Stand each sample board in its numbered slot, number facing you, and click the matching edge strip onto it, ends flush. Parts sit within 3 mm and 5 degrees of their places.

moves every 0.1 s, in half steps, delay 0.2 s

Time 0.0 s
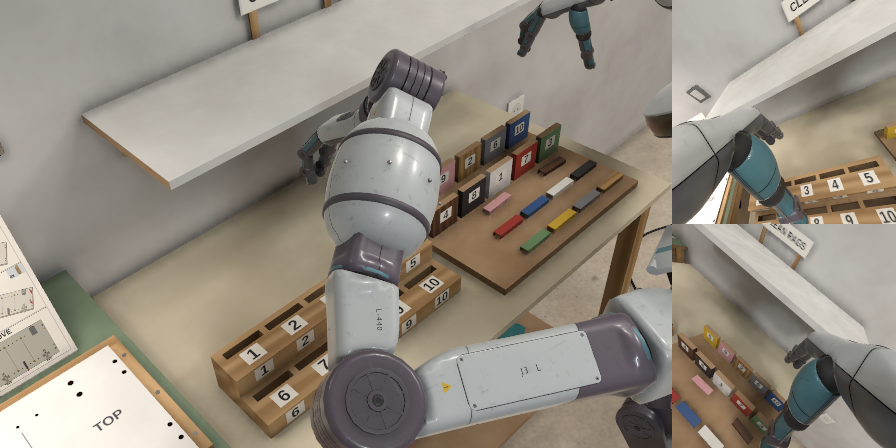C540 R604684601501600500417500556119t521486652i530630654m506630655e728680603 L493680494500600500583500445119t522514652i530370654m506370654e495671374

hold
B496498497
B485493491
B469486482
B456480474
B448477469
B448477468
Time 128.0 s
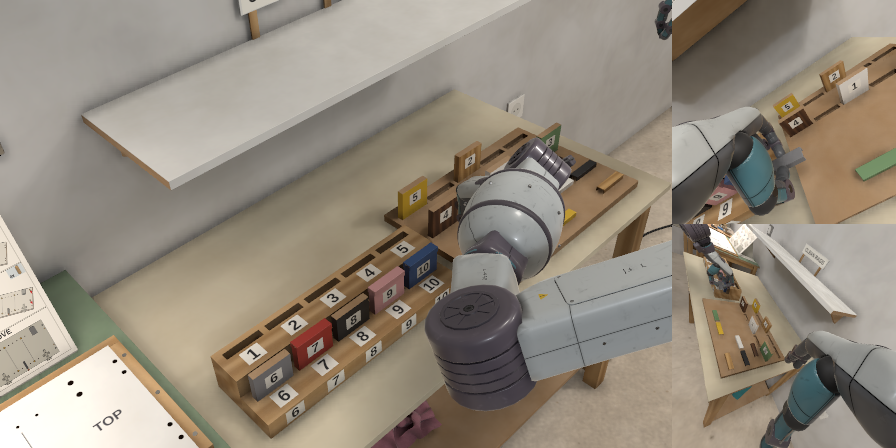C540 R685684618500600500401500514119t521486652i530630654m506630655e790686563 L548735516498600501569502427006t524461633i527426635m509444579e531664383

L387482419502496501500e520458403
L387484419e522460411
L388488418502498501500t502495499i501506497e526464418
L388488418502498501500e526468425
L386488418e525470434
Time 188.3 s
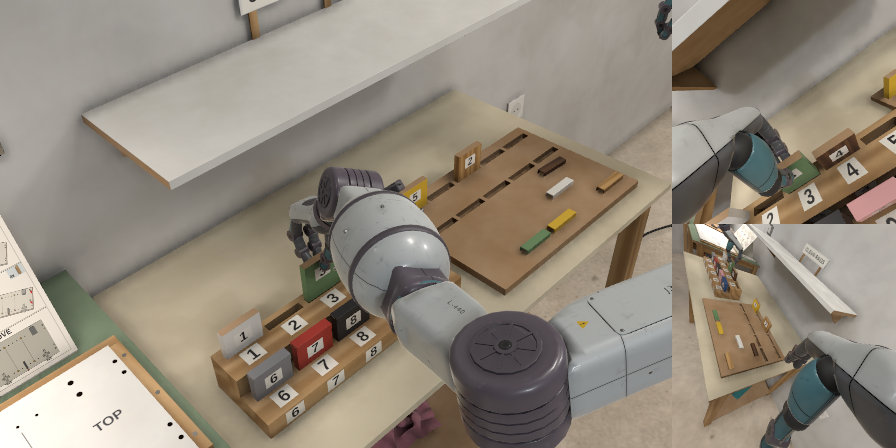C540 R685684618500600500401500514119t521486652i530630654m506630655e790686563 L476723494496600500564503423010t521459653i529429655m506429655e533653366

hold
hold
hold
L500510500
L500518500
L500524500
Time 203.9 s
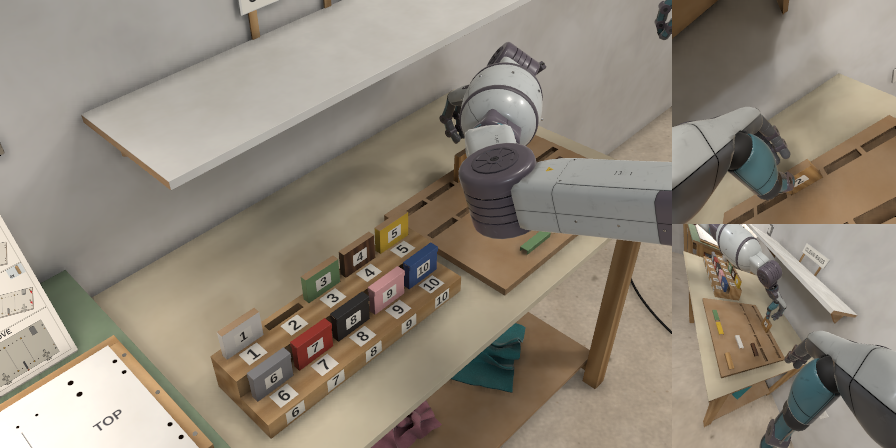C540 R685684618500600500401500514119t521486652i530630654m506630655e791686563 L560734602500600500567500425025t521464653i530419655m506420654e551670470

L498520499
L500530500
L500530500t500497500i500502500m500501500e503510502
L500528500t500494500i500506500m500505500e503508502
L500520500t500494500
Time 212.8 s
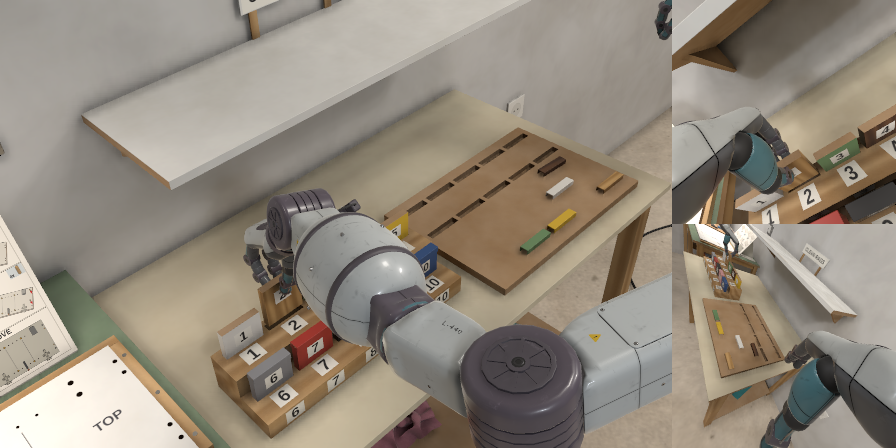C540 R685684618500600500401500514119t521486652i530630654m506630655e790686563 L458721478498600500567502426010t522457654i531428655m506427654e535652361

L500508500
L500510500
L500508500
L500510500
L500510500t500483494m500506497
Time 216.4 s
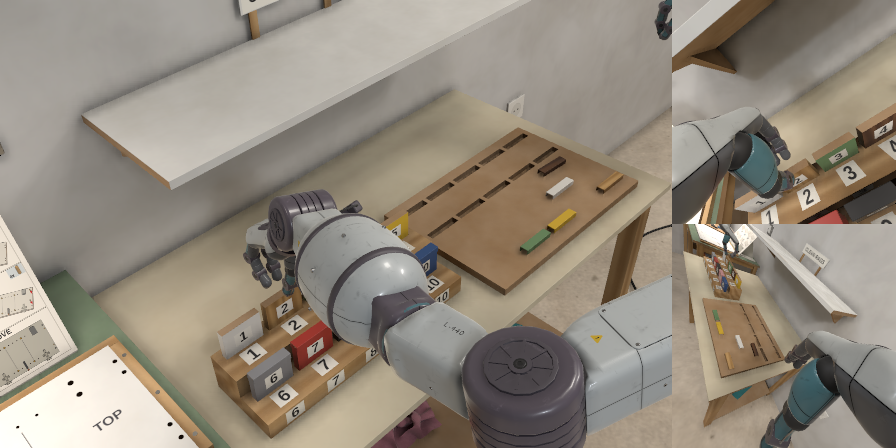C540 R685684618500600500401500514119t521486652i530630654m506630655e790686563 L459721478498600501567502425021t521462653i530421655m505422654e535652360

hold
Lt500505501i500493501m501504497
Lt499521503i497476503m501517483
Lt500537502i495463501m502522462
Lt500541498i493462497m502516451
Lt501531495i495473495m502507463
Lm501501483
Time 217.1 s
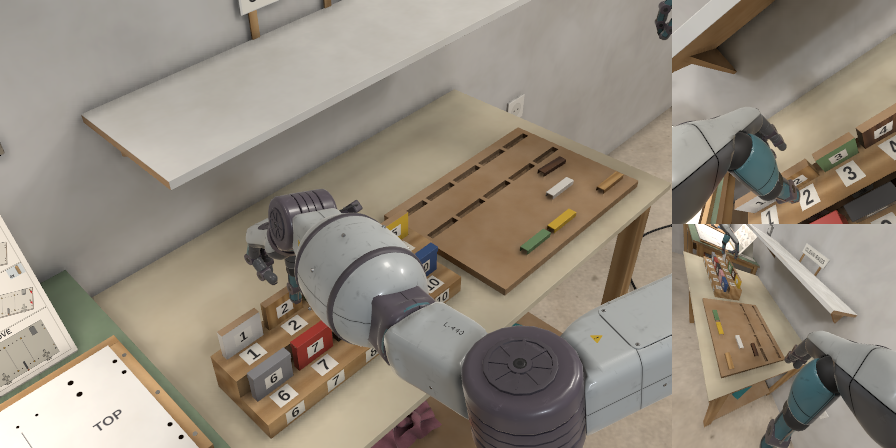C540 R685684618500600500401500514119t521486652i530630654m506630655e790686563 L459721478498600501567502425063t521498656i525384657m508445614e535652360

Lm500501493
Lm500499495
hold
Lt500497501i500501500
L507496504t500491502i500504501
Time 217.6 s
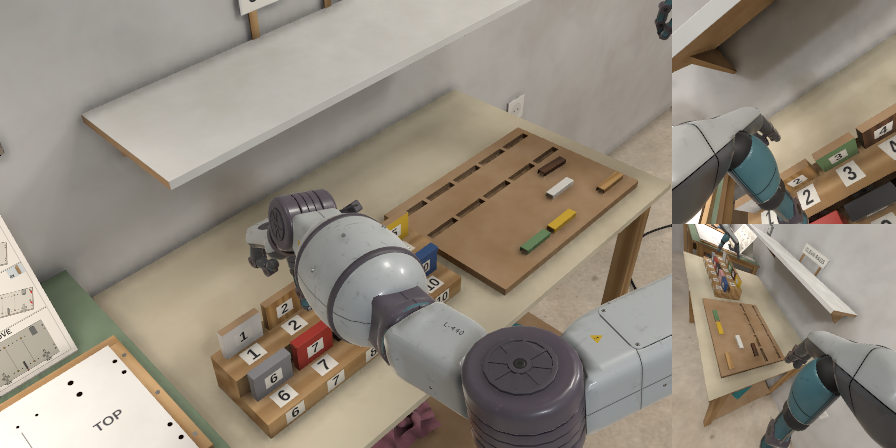C540 R685684618500600500401500514119t521486652i530630654m506630655e790686563 L459721478498600501567502425085t522514652i522372653m508446593e535652360

L517490510t500488502i500506501
L539486521t500487501i499506500
L561490531t499489500i499506499
L584498543t499491499i499504498e500498500
L603504554t500491500e498498503
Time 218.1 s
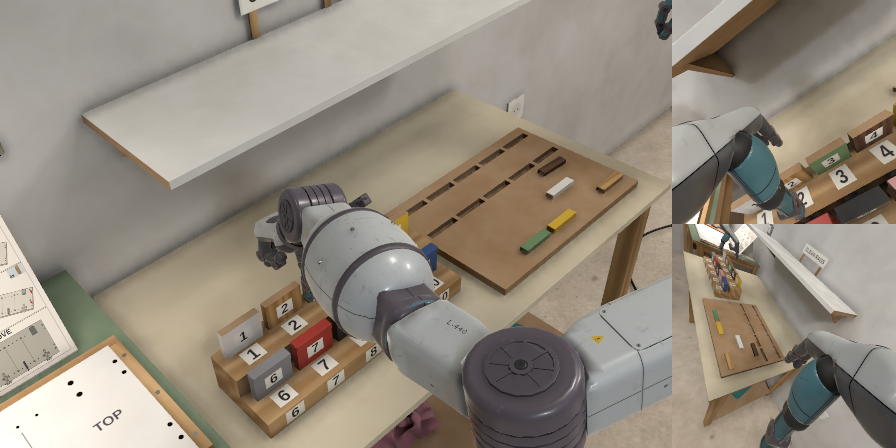C540 R685684618500600500401500514119t521486652i530630654m506630655e790686563 L464719481498600501567502425064t522499654i522386657m508445593e535651360

L617508562t500492498i500503499e496504511
L623512563t501490492i500506500e494514522
L623514563t502490485i500509496e492518530
L621516562t503491482i501510490e489520538
L623520563t502493488i503510485e489526547
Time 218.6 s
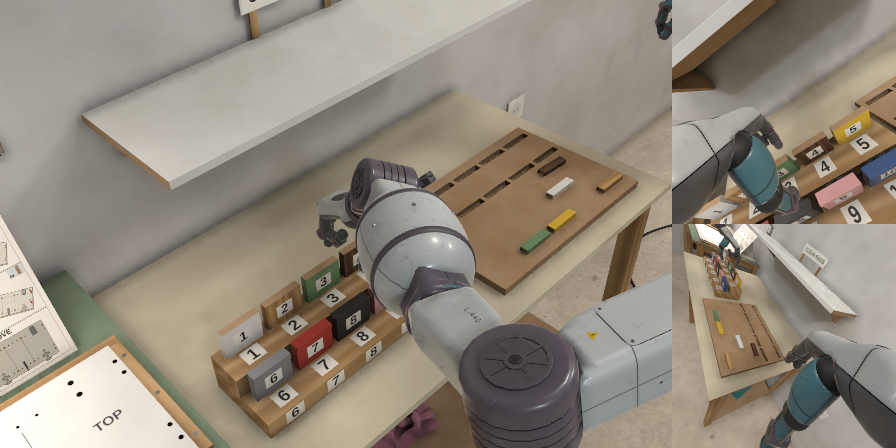C540 R685684618500600500401500514119t521486652i530630654m506630655e791686563 L492720495497600501567503425044t522483648i521393655m508445593e535653362

L620516564t501493494i503509485e488526556
L623520563499500497500t500494499i502509491e488530563
L623522563t499495499i501509496e488534572
L623522563t500502502i500498501e491536578
L621524562498500499500t500500499i500501499m500500498e493540586
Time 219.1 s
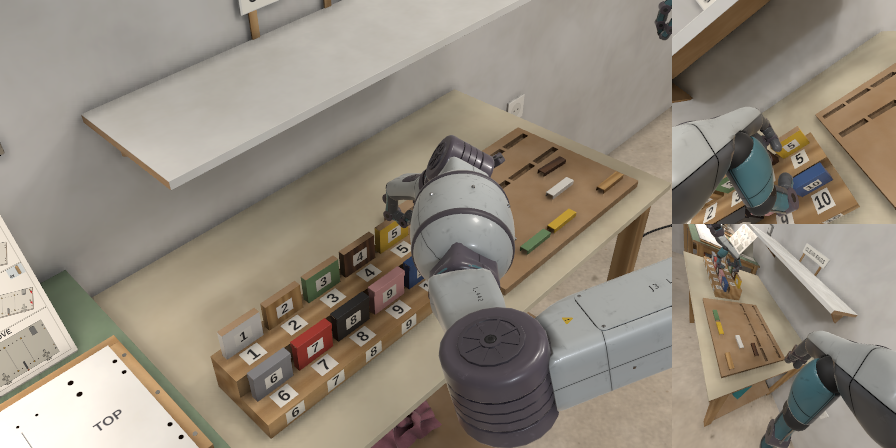C540 R685684618500600500401500514119t521486652i530630654m506630655e790686563 L526725513498600501567502426022t524471633i525412636m508445593e531661377

L620522564t500500499i500503500m500501500e496542593
L621526562t500495499i501506499m500500501e500544598
L622526565t500497500i500503499m500500501e506544604
L621528562499500497500t501493499i501505498m500500497e513546608
L621530562t500499500i500501500m500500499e519550609
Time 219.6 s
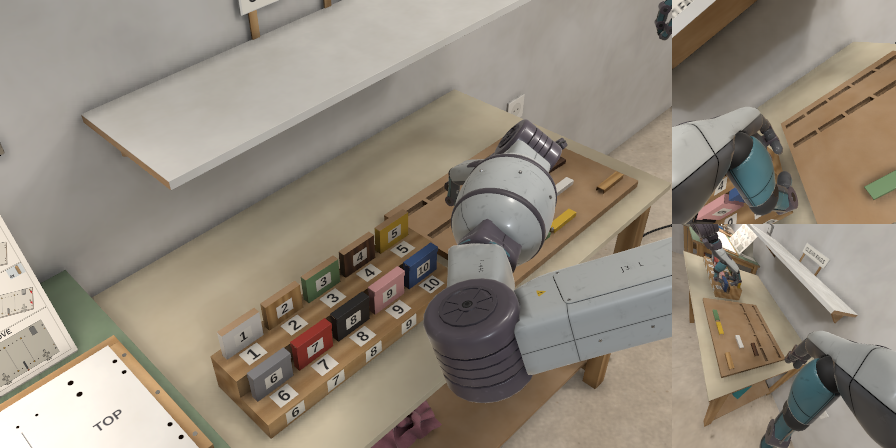C540 R685684618500600500401500514119t521486652i530630654m506630655e790686563 L557731529499600501567501426018t524469633i525416635m508446593e531671401

L619530561t500501500i500501500e527550611
L619534561t500498499i501504499m500500499e535550614
L617536562t500501501i500499501m500500501e542550611
L606540556t500501501e545548601
L593540548m500500502e545542585
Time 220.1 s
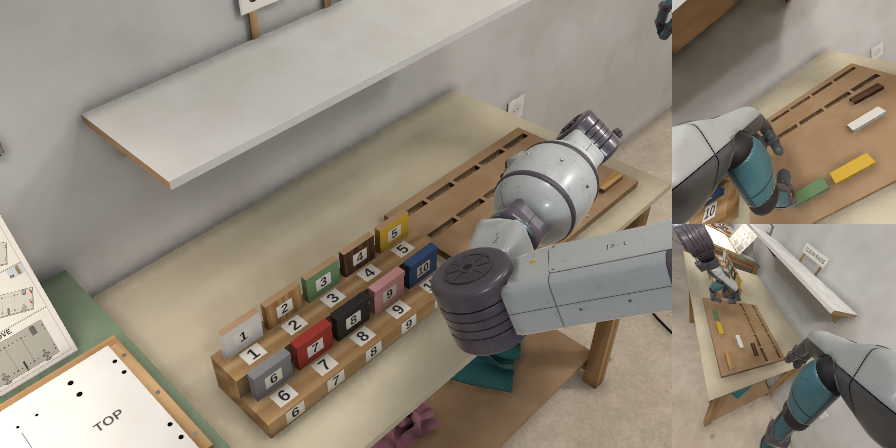C540 R685684618500600500401500514119t521486652i530630654m506630655e790686563 L587740544500600500567500426013t524465632i526420634m509446591e539684429

L567540535
L543538521
L520538509
L507532504
L502524501
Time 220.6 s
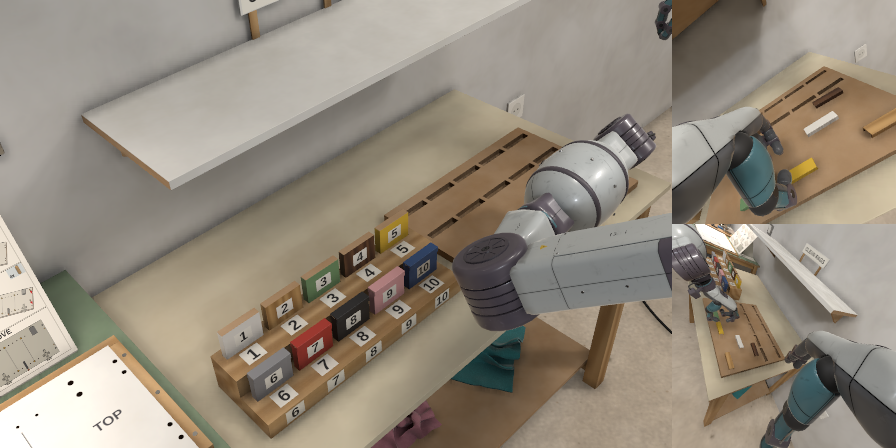C540 R685684618500600500401500514119t521486652i530630654m506630655e790686563 L603749552500600500567500426016t524467633i526417636m508446593e547692443

hold
hold
hold
hold
L498510499
L499522497500502500500e499502497
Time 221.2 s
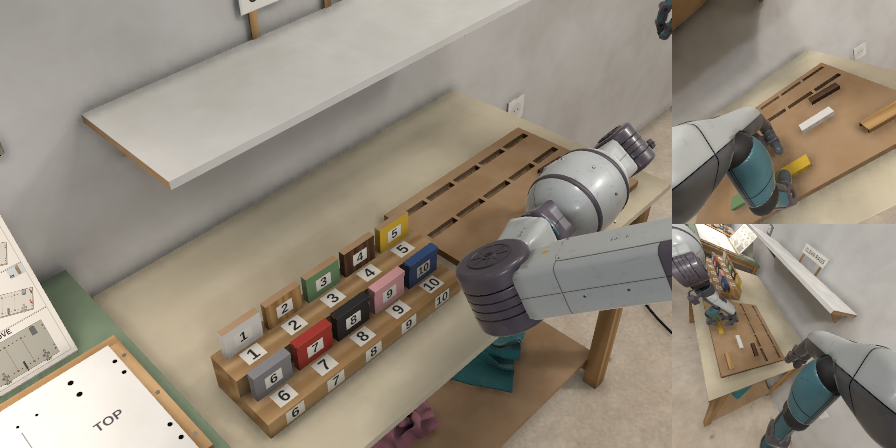C540 R685684618500600500401500514119t521486652i530630654m506630655e790686563 L603753553500600500567500426016t524467633i526417636m508446593e548695442

L499532497e502506497
L500530500t500498500i500502500e505508496
L500528500t500495500i501505500
L500522500i501505500
L500514500i501505500
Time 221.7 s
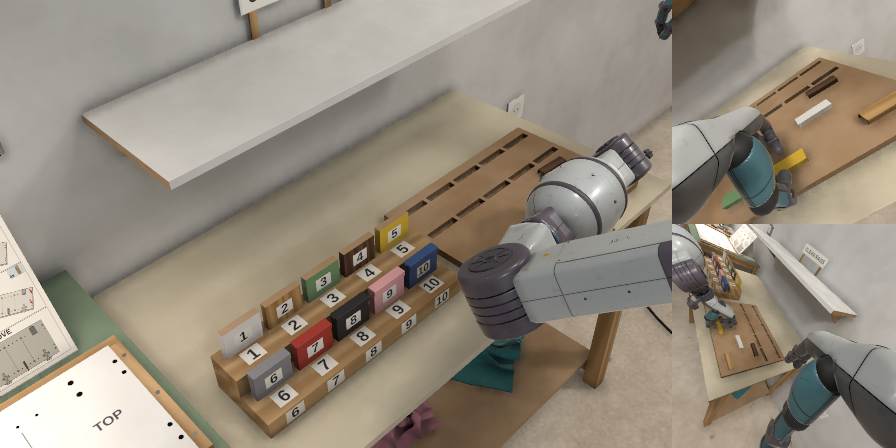C540 R685684618500600500401500514119t521486652i530630654m506630655e790686563 L603759552500600500567500425013t524465633i526419636m508446593e549696441

L500506500t500498500i500505500
hold
Lt500503499i499500500
Lt500501499i500501500m500500499
Lt500498498i500503499m500500496
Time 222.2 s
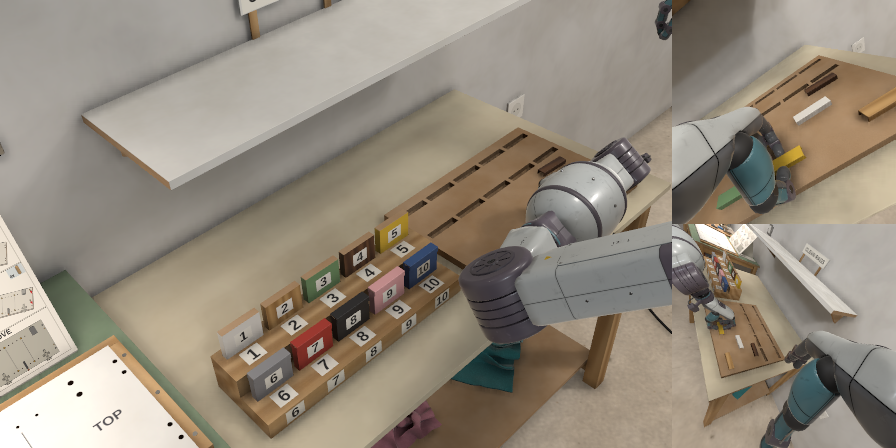C540 R685684618500600500401500514119t521486652i530630654m506630655e791686563 L603760553500600501567500425008t524463633i527424635m509446593e549697441

Lt501495499i501505499
Lt500496499m500500496
L501498498t500495499i500504499m500500496
L501492498m500500496
L501484498i501505499m500500496
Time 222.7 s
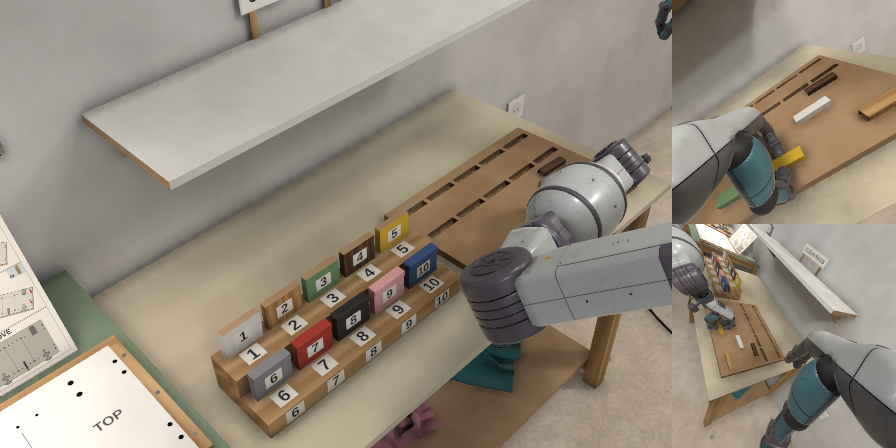C540 R685684618500600500401500514119t521486652i530630654m506630655e790686563 L603761552500600500567500425006t524462633i527426634m509446587e549697441

L500476500t501495498m500500496
L500474500i501506498m500500496
L500476500e493486508
L500484500m500499497
hold
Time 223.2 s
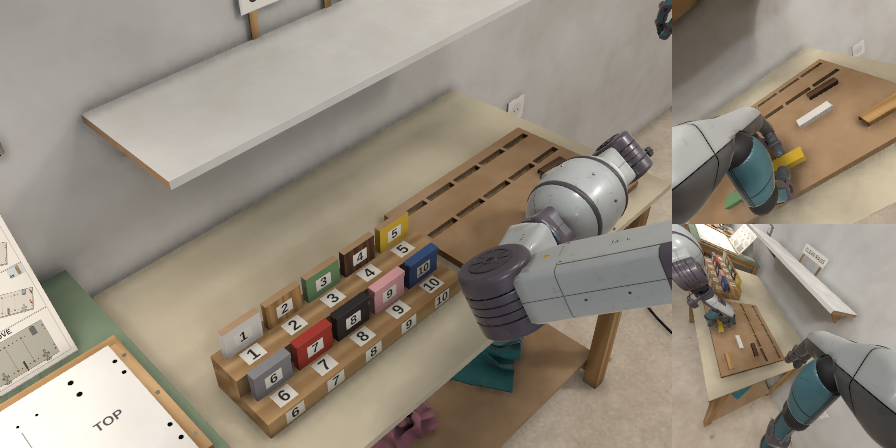C540 R685684618500600500401500514119t521486652i530630654m506630655e790686563 L603756552500600500567500425006t524462633i527426635m509445582e549696441

hold
hold
L489488498
L476478493
L449468484
L428470476e466464452
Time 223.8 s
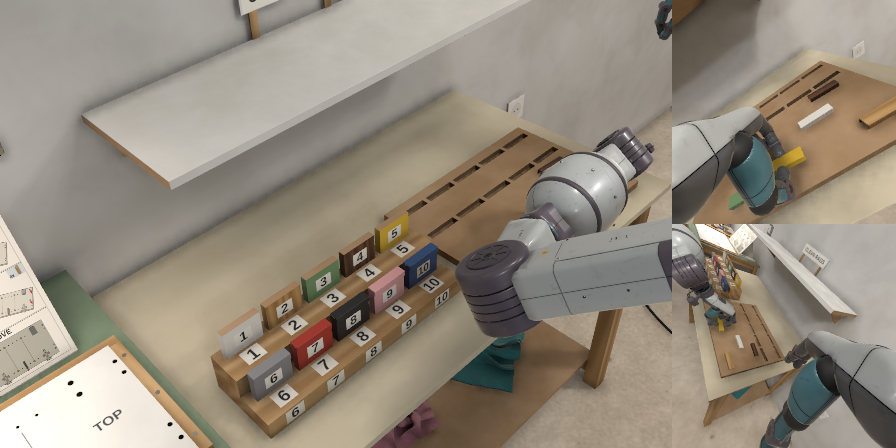C540 R685684618500600500401500514119t521486652i530630654m506630655e790686563 L603754552500600500567500425006t524462633i527426635m509445579e547694441

L409468474e459456439
L399468470500498500500e462456431
L396470468e467460427
L396468468502498501500e469460426
L396468468502496501500e473460428
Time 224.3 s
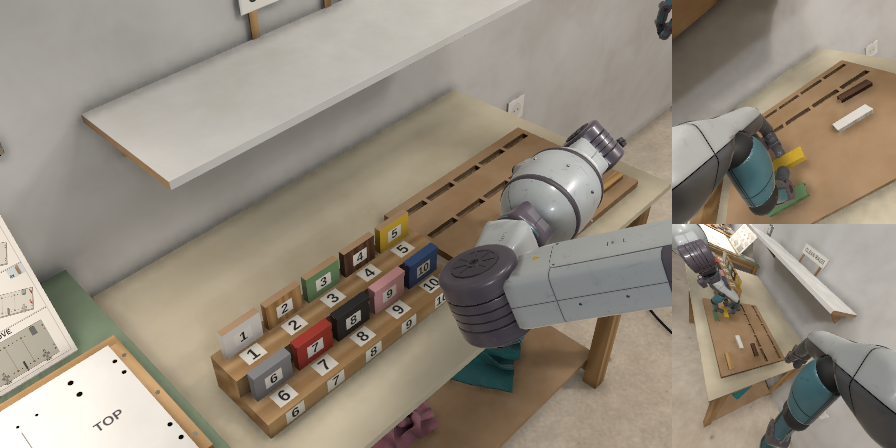C540 R685684618500600500401500514119t521486652i530630654m506630655e790686563 L581745546500600500567500426006t524462633i527426635m509445579e537683425

L397468467502496501500e478462431
L396466468501496503500e480460435
L396466468502496504500e484462437
L397464469503496502500e487462439
L398464468502496501500e488464442
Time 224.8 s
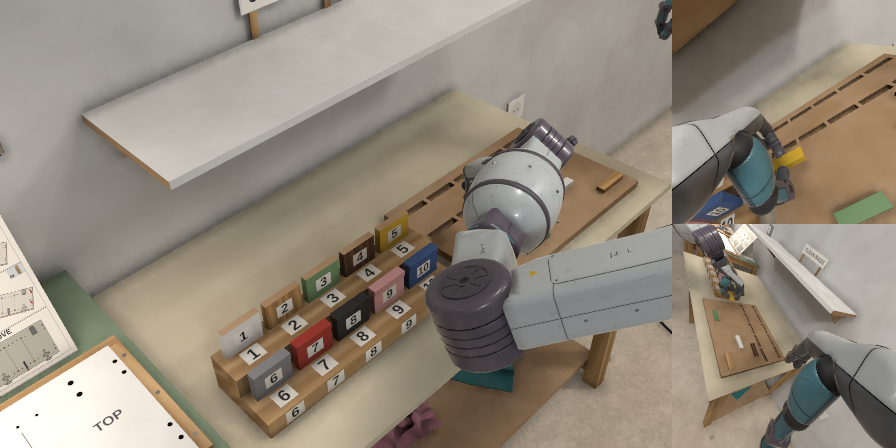C540 R685684618500600500401500514119t521486652i530630654m506630655e790686563 L557738539499600501569502427006t524462633i527426635m509445579e533675411

L400460469502496501500e490464446
L400460469e493464449
L399456470e495462453
L403464471e497468459
L413470474e497476466
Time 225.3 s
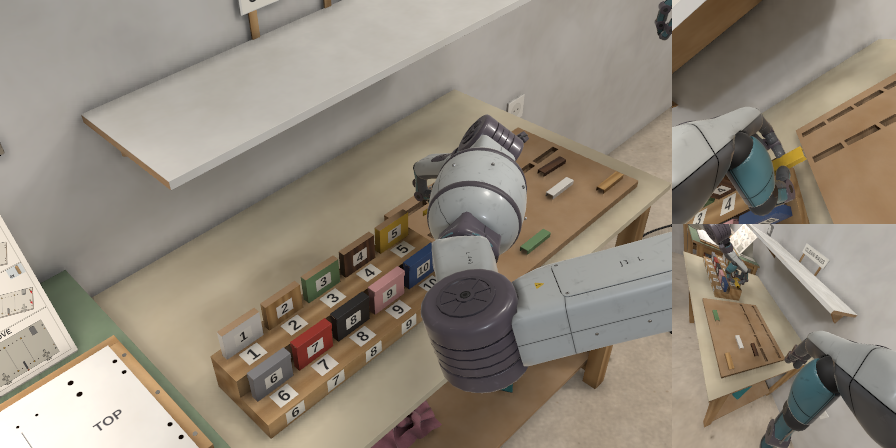C540 R685684618500600500401500514119t521486652i530630654m506630655e790686563 L529727530497600503571504430006t524462633i527426635m509445579e529664394

L427480478e499482474
L453498486e500492484
L470510492501498503500
L489526496
L496526500
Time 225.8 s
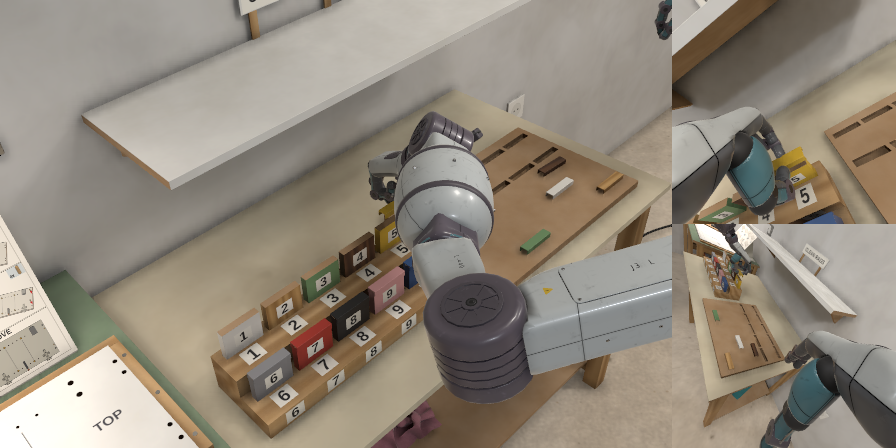C540 R685684618500600500401500514119t521486652i530630654m506630655e790686563 L511722525497600503571504430006t524462633i527426635m509445579e529660389

L500520500
hold
L500500500
hold
hold
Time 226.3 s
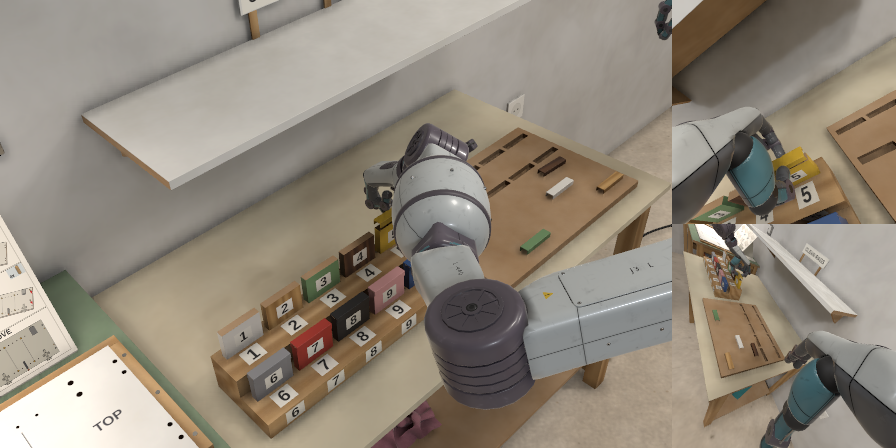C540 R685684618500600500401500514119t521486652i530630654m506630655e790686563 L509727524496600503571505430006t524462633i527426635m509445579e530662389

hold
L499504502
L501510503
L501512503
L499512502
L500510500
L500510500
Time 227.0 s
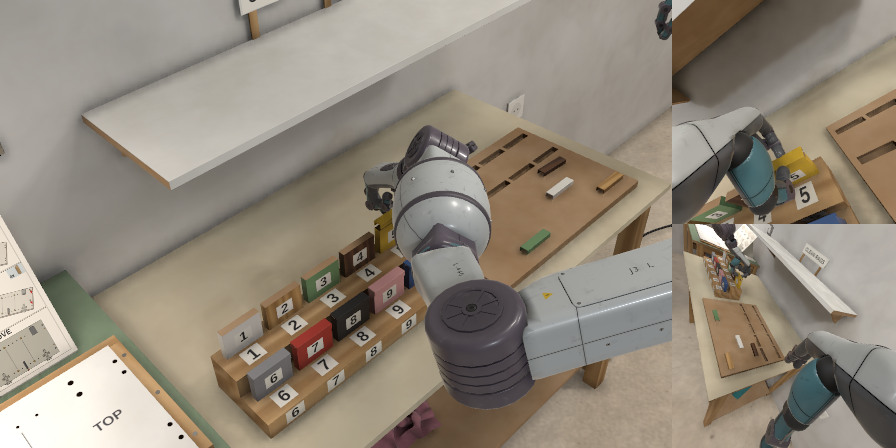C540 R685684618500600500401500514119t521486652i530630654m506630655e790686563 L510728525496600503571505430006t524462633i527426635m509445579e530663389

L500510500
L500508500
L500506500t501495499i501506497
hold
hold
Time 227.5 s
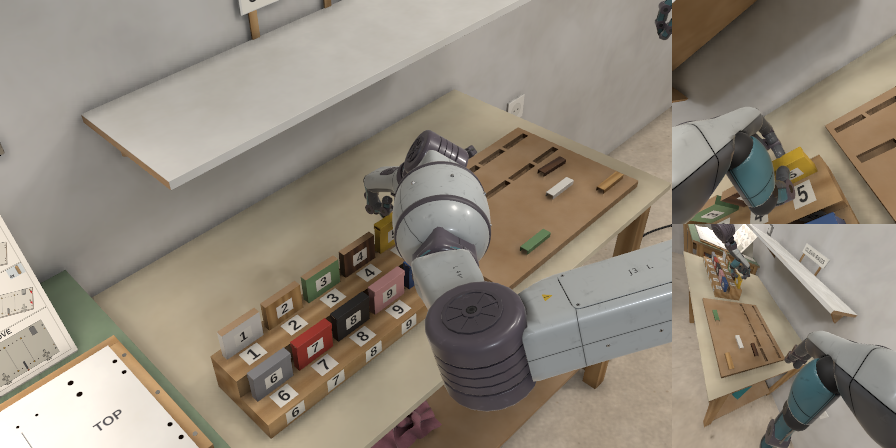C540 R685684618500600500401500514119t521486652i530630654m506630655e790686563 L510731525496600503572505430006t524462633i527426635m509445579e530664389

hold
Lt501489496i502511494m500500501
L501502498t503481492i504518489m500500502
L501504498t503476489i505522486m500500501
L500508500m500500499
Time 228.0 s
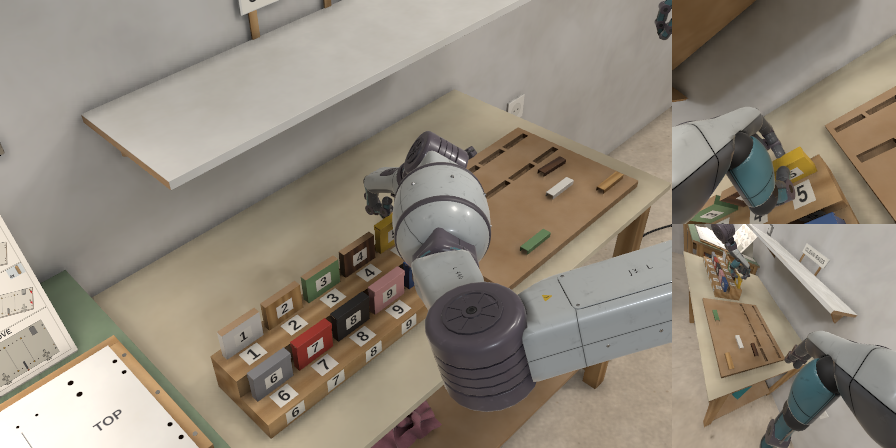C540 R685684618500600500401500514119t521486652i530630654m506630655e790686563 L509731525496600503571505430006t524462633i527427635m509445580e530664389

L500514500t503476489i505523486
L500522500499500497500i505523485
L501530498
L501536498
L501536498t503477489i504523487
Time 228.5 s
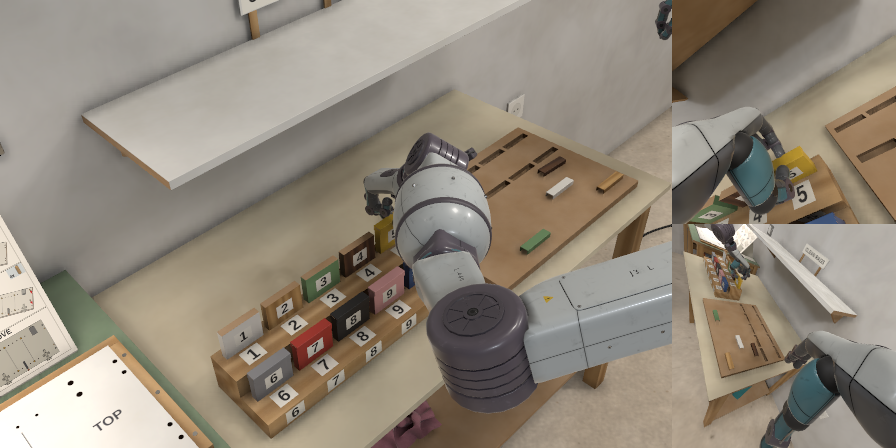C540 R685684618500600500401500514119t521486652i530630654m506630655e790686563 L509731525496600504571506430005t524460632i527427635m509445579e530665389

hold
L501524498e498498503
L500508500
L500496500
L500488500
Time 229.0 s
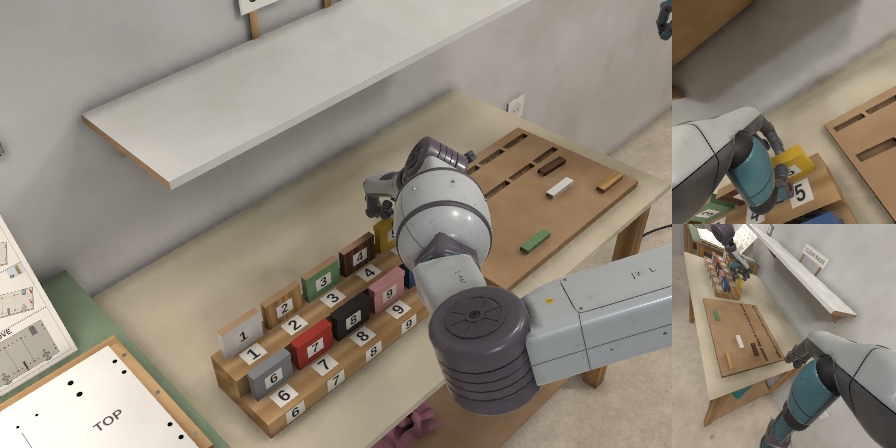C540 R685684618500600500401500514119t521486652i530630654m506630655e791686563 L510732525497600504572505430003t524459630i528426634m509445579e530664389

L502486501
L502486501
hold
L500496500
hold
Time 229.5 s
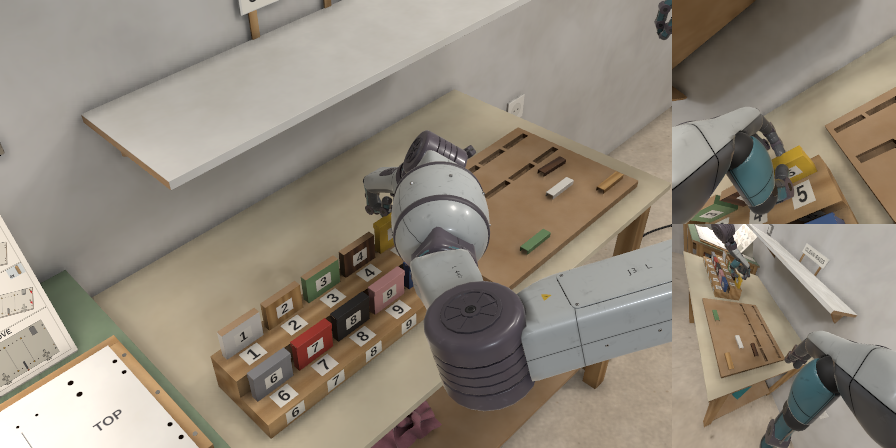C540 R685684618500600500401500514119t521486652i530630654m506630655e790686563 L510730525497600503572504430003t524459632i528426635m509445579e530664389

hold
hold
L501502498
L501506498
L500510500
L500514500t502483492i502518490
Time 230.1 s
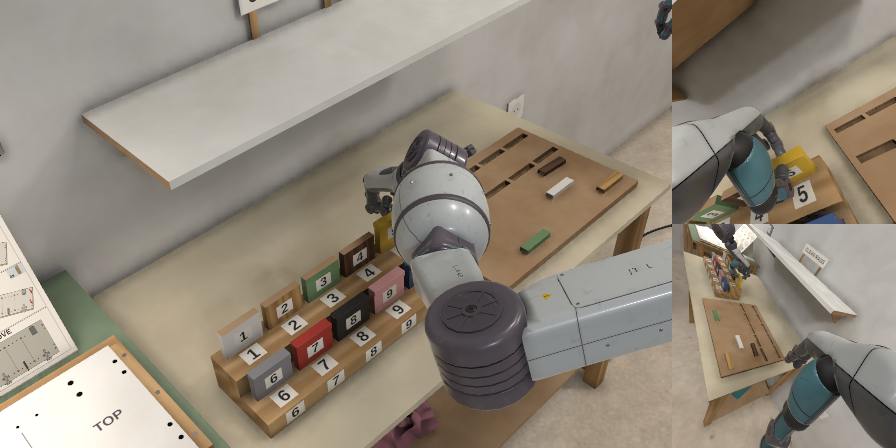C540 R685684618500600500401500514119t521486652i530630654m506630655e790686563 L510730525497600503572504430003t524459632i528426635m509445579e530664389

Lt501494498i501507497
Lt500501500i499500500
Li499500500
Li499500500
Lt500500499i500499500
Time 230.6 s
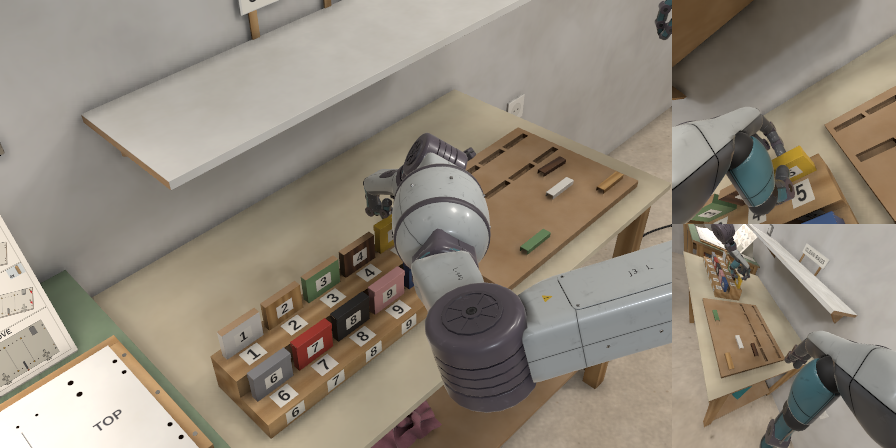C540 R685684618500600500401500514119t521486652i530630654m506630655e790686563 L510732525497600503572504430007t524461632i528425636m509445579e530664389

Lt500502499i500497499
Lt500507502i499492499m500501504
Lt500509502i498490499m500501508
Lt501505501i498494500m500502509
Lt501500500i499499500m500500508
Li499501500m500499505
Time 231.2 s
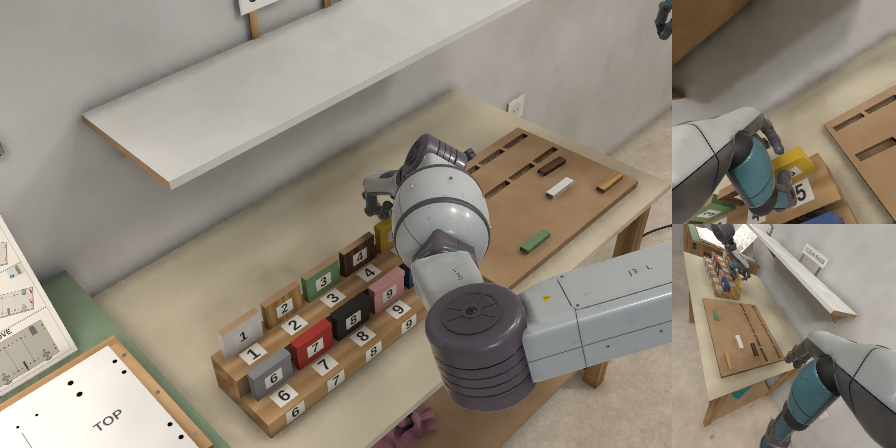C540 R685684618500600500401500514119t521486652i530630654m506630655e790686563 L510732525497600503571504430018t524469633i527416635m509446585e530664389

L500498500t500498500m500499503
Lm500500502
L500494500
L500482500
L502468501
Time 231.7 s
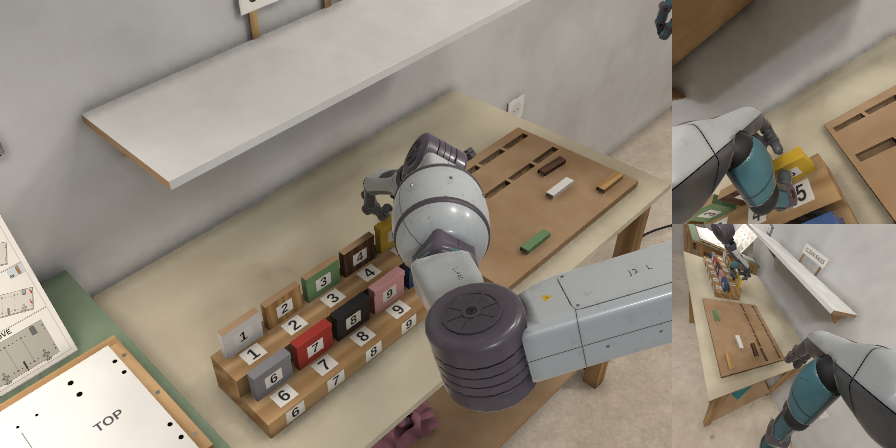C540 R685684618500600500401500514119t521486652i530630654m506630655e790686563 L510731525497600503571504430016t524467633i525416635m509446593e530664389

L509468508
L522478518
L541490536e496498535
L561500554e497506556
L583510572499502502500e499518576
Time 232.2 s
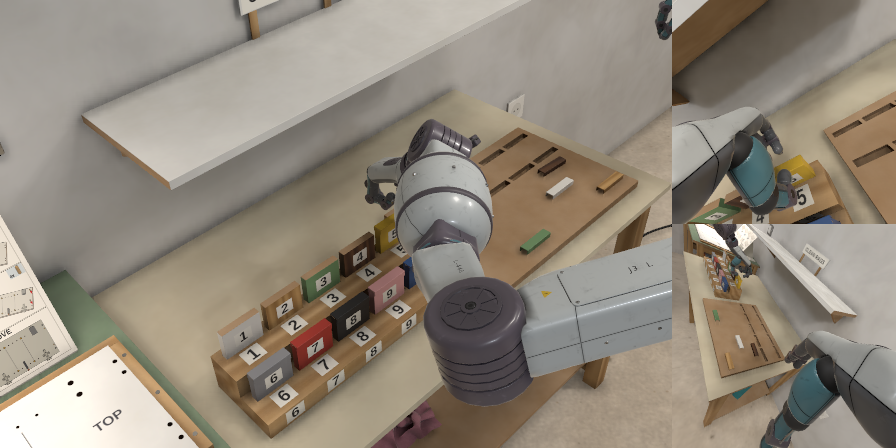C540 R685684618500600500401500514119t521486652i530630654m506630655e790686563 L514725528497600503572504430016t524467633i525416635m509446593e529663392

L600522582e504530591
L609524587498504499500e509532603
L611524591498506499500e514532606
L612526589498508499500e520532607
L612528589498508499500e526530609
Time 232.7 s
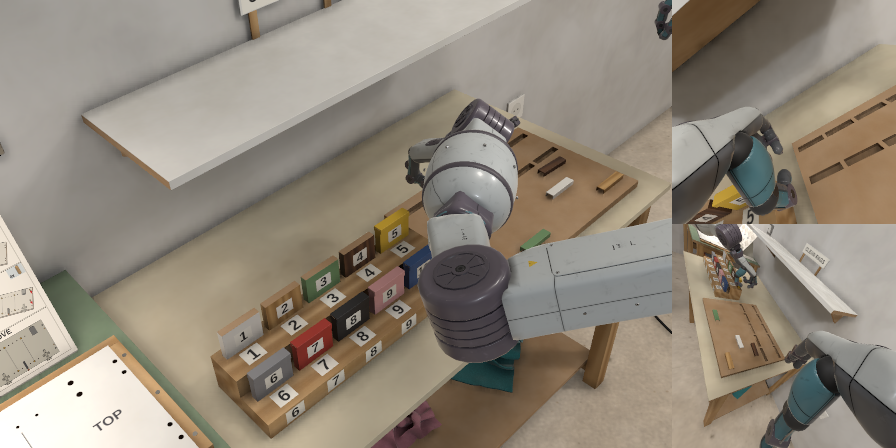C540 R685684618500600500401500514119t521486652i530630654m506630655e791686563 L538730548498600502570503428016t524467633i525416635m509446593e531669415

L611526587498508499500e531528609
L614526586498508499500e537528610
L614526586498508499500e543528609
L613522588498506499500e550524608
L613524588501506498500e557524608
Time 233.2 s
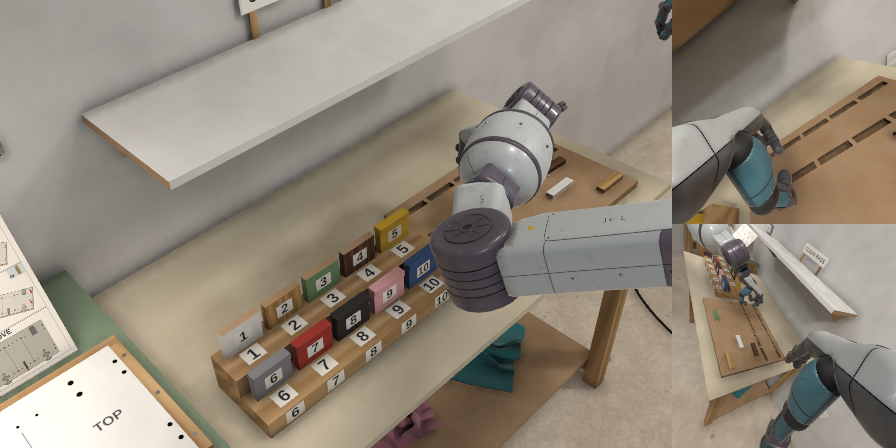C540 R685684618500600500401500514119t521486652i530630654m506630655e790686563 L567737571499600500565501424016t524467633i525416635m509446593e539676443

L614522586500506500500e563522605
L615524584500504500500e570522602
L611522584e575518600
L598526574e573518585
L582528562e564518568
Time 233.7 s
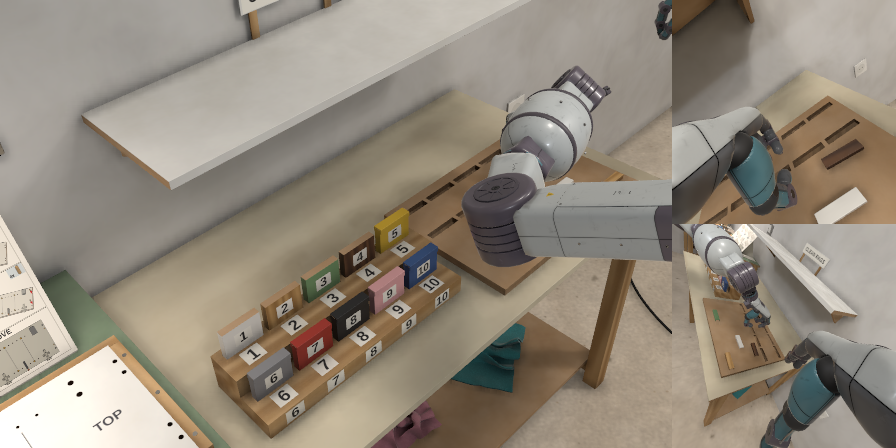C540 R685684618500600500401500514119t521486652i530630654m506630655e791686563 L596743593500600499562499421016t524467633i525416635m509446593e556682470

L556530543e548516545
L532530524
L510530511
L503530502
L498522499
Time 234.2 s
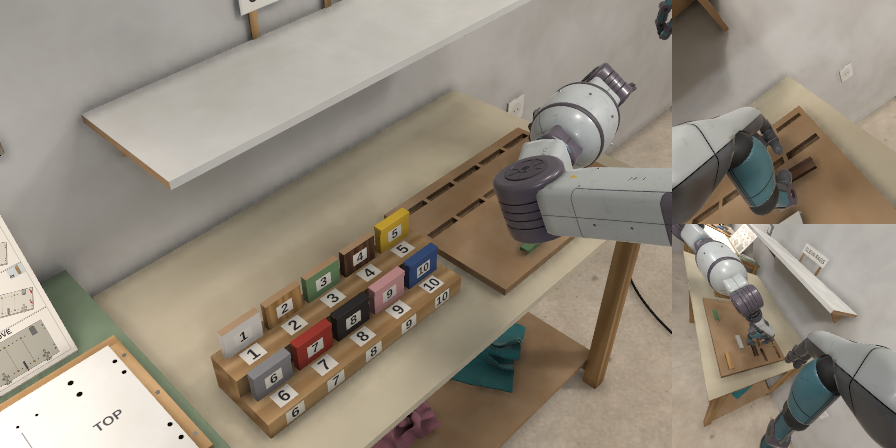C540 R685684618500600500401500514119t521486652i530630654m506630655e790686563 L609750603500600499562500421016t524467633i525416635m509446593e568686482

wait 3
L500500500
hold
hold
L500510500
L500520500
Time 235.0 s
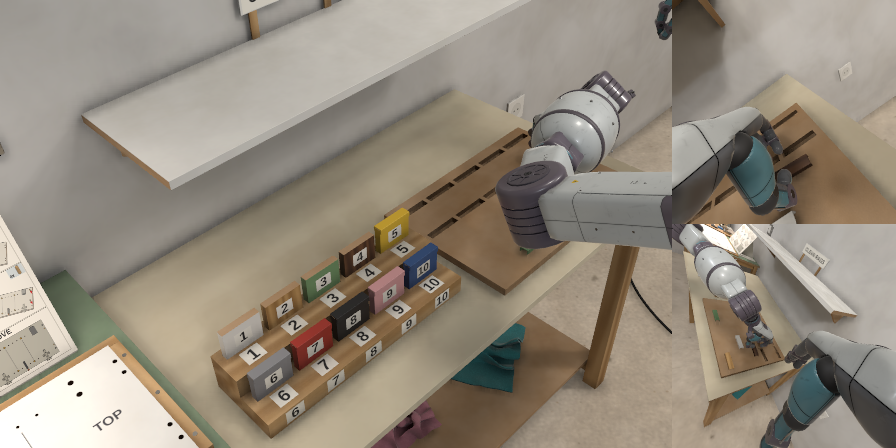C540 R685684618500600500401500514119t521486652i530630654m506630655e790686563 L609753603500600500562500421016t524467633i525416635m509446593e569687481

L501530498
L500530500t500499500i500501500
L500528500t500496500i501505500e505508499
L500522500e503504499
L500512500i501505500
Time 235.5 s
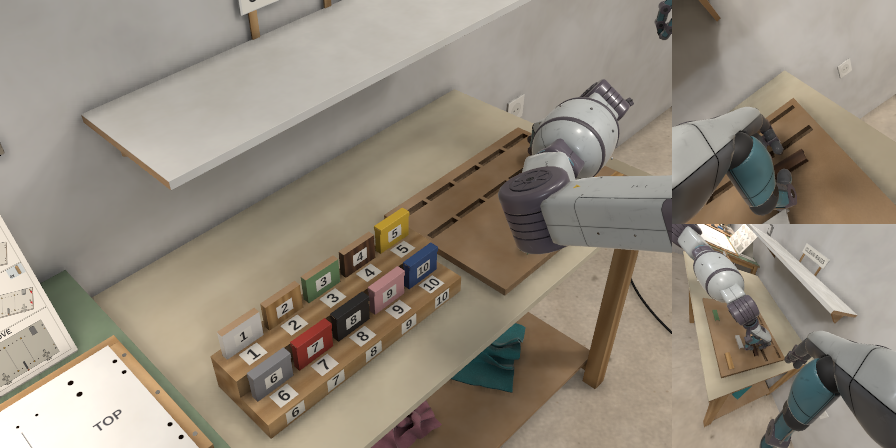C540 R685684618500600500401500514119t521486652i530630654m506630655e790686563 L609759603500600500562500421015t524467633i526416635m509446593e570690481

L501506498t499498500i500505500
Lt500498500i500504501
Lt500498500i500504501
Lt500502500i500500501
Lt500500499i500501499m500500499
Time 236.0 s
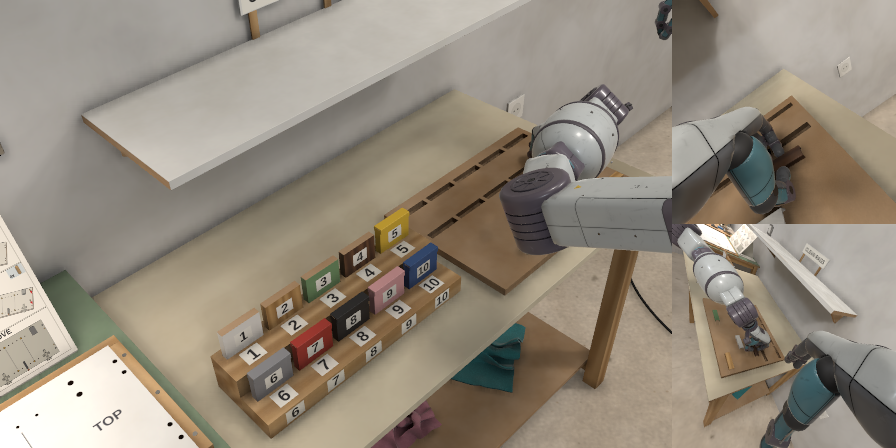C540 R685684618500600500401500514119t521486652i530630654m506630655e790686563 L609760603500600500562500421007t524462633i526424635m509446593e570690480

Lt500497498i500503498m500500496
Lt501496498i501504498
L500498500m500500496
L500490500t501495499i501504499m500500496
L500482500m500500496
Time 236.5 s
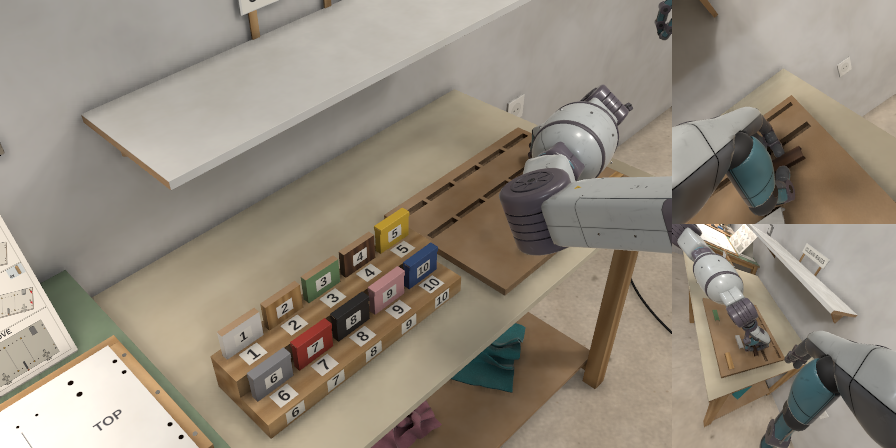C540 R685684618500600500401500514119t521486652i530630654m506630655e790686563 L609761602500600500562500421006t524462632i527426634m509446588e570691480

L500476500i500504499m500500496
L500474500i500505499m500500496
L500476500m500500496
L500486500t500495498i501506498m500500496
hold
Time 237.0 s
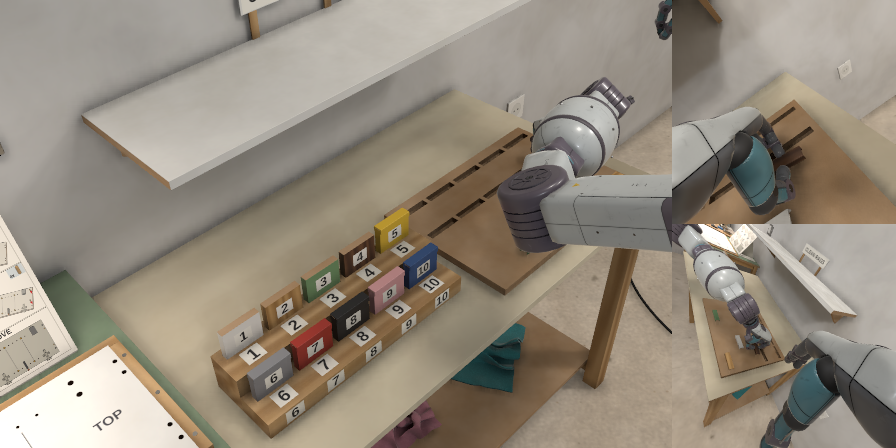C540 R685684618500600500401500514119t521486652i530630654m506630655e790686563 L609755603500600500562500421005t525461633i527426635m509446582e569689481

Lm500499498
hold
L498496499
L492484493
L480472486e476482486
L460462469e457476470
